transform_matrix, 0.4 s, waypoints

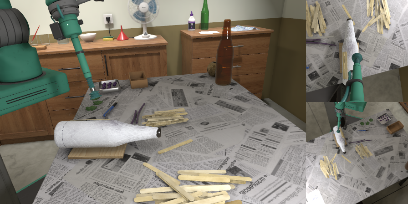R 65 -452 908, -3 -33 -94, -69 -68 26, 40. Camera -242 -913 1122, 69 60 -41, 64 -77 -6
matrix: 0.727 -0.686 -0.029 0.065 -0.655 -0.679 -0.332 -0.452 0.208 0.260 -0.943 0.908; gripper: 0.040

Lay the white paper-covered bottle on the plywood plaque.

matrix: 0.722 -0.692 0.000 0.064 -0.633 -0.660 -0.404 -0.470 0.280 0.292 -0.915 0.949
